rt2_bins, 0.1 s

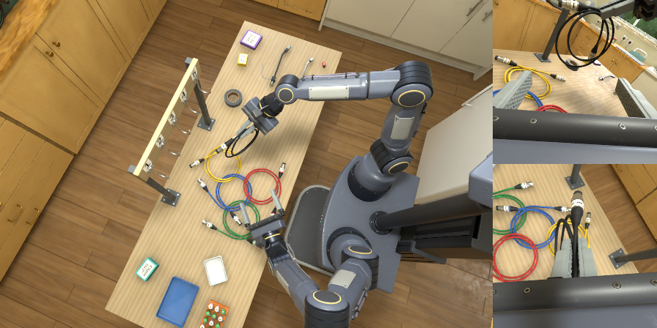R 560 -64 289, 45 49 -75, 88 -41 26, 8. L 435 112 197, 65 -75 -7, -67 -62 41, 110. Base. Camera 403 282 1222, 11 -26 -96, -93 -37 -1

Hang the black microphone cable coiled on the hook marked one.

0 132 144 138 126 117 133 255 128 128 128 128 128 128 0 128 128 128
